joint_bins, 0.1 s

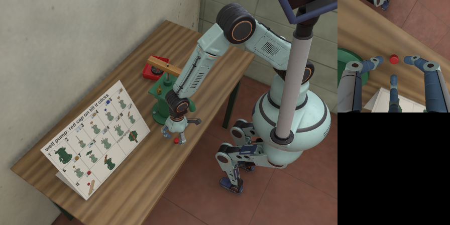R joints -50 36 108 -15 31 -28, 276 369 769, 0 -1 -100, -1 100 -1, 53, tips 0 -35 147, 30 17 146, -30 18 147. Torso joints 210. Base. Camera -79 982 1897, 32 -50 -80, -84 -54 0

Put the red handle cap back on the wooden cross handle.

128 130 128 127 126 129 92 128 131 128 127 127 128 130 127 128 128 128 128 128
